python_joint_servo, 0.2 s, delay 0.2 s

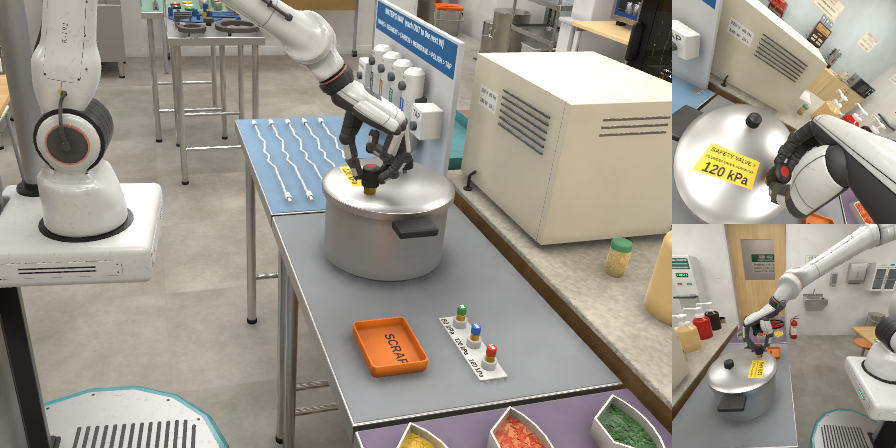R joints 1 1 121 -11 25 1, 609 4 223, 0 1 -100, 100 -8 0, 26, tips 22 41 176, 34 89 178, 8 87 177, -14 61 79, -31 59 72. Torso joints 521. Base. Camera 333 -1186 735, 15 87 -46, 99 -15 5
arm.servo_j([0.021, 0.012, 2.106, -0.196, 0.442, 0.019])
arm.gripper.move(0.026)
arm.move_thumb(0.022, 0.041, 0.176)
arm.move_index(0.034, 0.089, 0.178)
arm.move_middle(0.008, 0.087, 0.177)
arm.move_ring(-0.014, 0.061, 0.079)
arm.move_little(-0.031, 0.059, 0.072)
torso.move(0.521)
base.move(0.000, 0.000, 0.000)

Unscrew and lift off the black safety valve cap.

arm.servo_j([0.107, 0.040, 2.072, 0.305, 0.515, -0.762])
arm.gripper.move(0.011)
arm.move_thumb(0.025, 0.064, 0.169)
arm.move_index(0.032, 0.078, 0.174)
arm.move_middle(0.008, 0.077, 0.173)
arm.move_ring(-0.015, 0.061, 0.079)
